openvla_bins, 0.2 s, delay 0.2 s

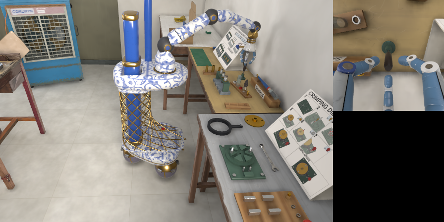R 587 -360 1682, -4 82 57, 44 -49 75, 43, tips 0 -28 147, 26 15 146, -26 15 147. Base. Camera 1572, 4 -82 -57

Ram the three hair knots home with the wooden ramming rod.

127 137 134 128 128 128 22 128 129 128 124 125 128 132 126 128 128 128 128
